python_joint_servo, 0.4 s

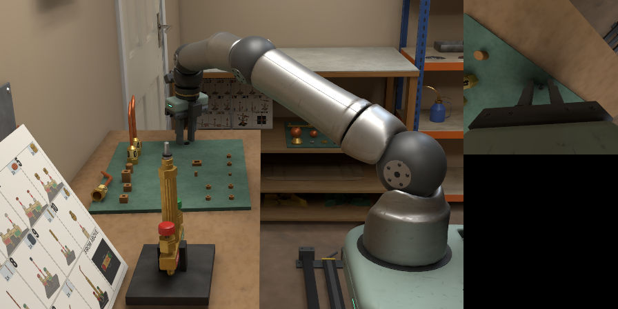R joints 37 65 -38 48 38 69 -21, 506 -566 24, 10 -9 -99, -70 -72 0, 29. Torso joints 477. Base. Camera 291 985 549, 5 -94 -35, -100 -5 -2
arm.servo_j([0.640, 1.130, -0.663, 0.833, 0.661, 1.201, -0.373])
arm.gripper.move(0.029)
torso.move(0.477)
base.move(0.000, 0.000, 0.000)

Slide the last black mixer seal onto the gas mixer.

arm.servo_j([0.641, 1.132, -0.662, 0.832, 0.662, 1.198, -0.374])
